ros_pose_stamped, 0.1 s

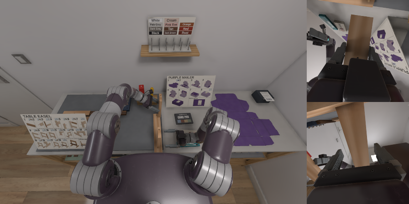R 301 -99 141, 0 100 0, -100 0 1, 94. L 538 -49 188, -9 -78 -61, 99 -11 0, 70. Base. Head -1 53. Camera 18 -4 937, 60 -1 -80, -2 -100 0
right_pose: {position: {x: 0.3006, y: -0.0990, z: 0.1413}, orientation: {x: -0.498, y: 0.503, z: 0.500, w: 0.499}}
right_gripper: {position: 0.0937}
left_pose: {position: {x: 0.5378, y: -0.0493, z: 0.1876}, orientation: {x: 0.671, y: 0.597, z: -0.328, w: 0.293}}
left_gripper: {position: 0.0702}
base: {forward: 0.0000, left: 0.0000, turn_left: 0.000}
head: {pan: -0.022, tilt: 0.925}

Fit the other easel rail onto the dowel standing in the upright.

right_pose: {position: {x: 0.3009, y: -0.0793, z: 0.1414}, orientation: {x: -0.501, y: 0.500, z: 0.500, w: 0.499}}
left_pose: {position: {x: 0.5379, y: -0.0488, z: 0.1881}, orientation: {x: 0.671, y: 0.597, z: -0.328, w: 0.294}}
left_gripper: {position: 0.0602}
base: {forward: 0.0001, left: 0.0000, turn_left: 0.000}
